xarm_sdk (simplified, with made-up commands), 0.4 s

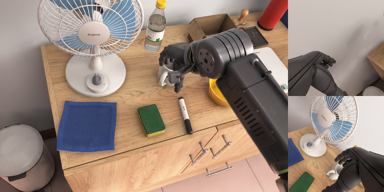R 370 -450 264, 0 0 -100, 100 3 0, 70, tips 13 -2 105, 18 80 106, 3 81 105, -11 81 102, -24 81 89. L 579 -15 356, 0 0 -100, -100 0 0, 81, tips 13 10 103, 18 -89 104, 3 -90 105, -11 -90 102, -24 -88 86. Camera 64 -219 731, 47 -27 -84, -33 -94 12
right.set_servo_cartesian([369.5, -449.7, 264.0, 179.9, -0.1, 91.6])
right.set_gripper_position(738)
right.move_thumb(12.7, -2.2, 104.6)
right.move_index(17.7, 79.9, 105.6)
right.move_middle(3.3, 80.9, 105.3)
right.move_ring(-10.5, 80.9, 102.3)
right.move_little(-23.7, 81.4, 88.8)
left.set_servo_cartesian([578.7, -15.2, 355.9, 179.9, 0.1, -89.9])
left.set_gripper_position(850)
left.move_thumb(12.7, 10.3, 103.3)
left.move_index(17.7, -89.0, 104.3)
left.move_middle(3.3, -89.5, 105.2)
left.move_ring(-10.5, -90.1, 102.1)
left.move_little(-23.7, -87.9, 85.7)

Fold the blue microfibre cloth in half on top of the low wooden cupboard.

right.set_servo_cartesian([376.5, -404.1, 239.7, 178.4, -1.1, 106.5])
right.set_gripper_position(435)
right.move_thumb(12.6, 10.8, 104.6)
right.move_index(17.6, 68.4, 105.6)
right.move_middle(3.4, 67.4, 105.3)
right.move_ring(-10.5, 65.6, 102.3)
right.move_little(-22.7, 68.3, 91.8)
left.set_servo_cartesian([578.6, -15.2, 355.8, 179.9, 0.1, -89.9])
